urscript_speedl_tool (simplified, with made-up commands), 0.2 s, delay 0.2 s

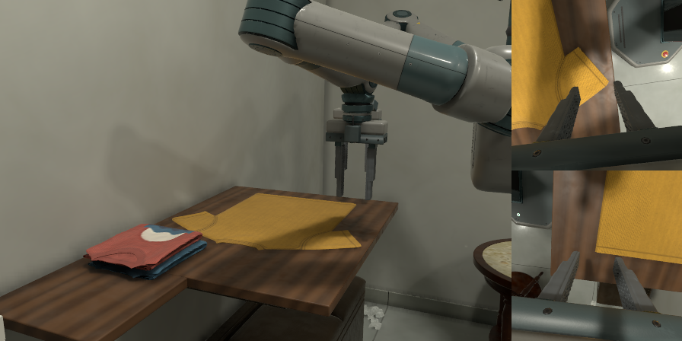R 287 280 1375, 0 100 0, -90 0 43, 55. L 223 281 1078, 0 100 0, 90 0 -43, 55. Base. Camera 403, 0 21 98, 100 1 0

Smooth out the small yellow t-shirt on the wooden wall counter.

right: speedl(in_tool([0.005, 0.004, 0.061, 0.00, 0.00, 0.00]), a=5)
right: rq_move(145)
left: speedl(in_tool([-0.001, 0.000, 0.058, 0.00, 0.00, 0.00]), a=5)
left: rq_move(146)
set_base([0.000, 0.000, 0.00])
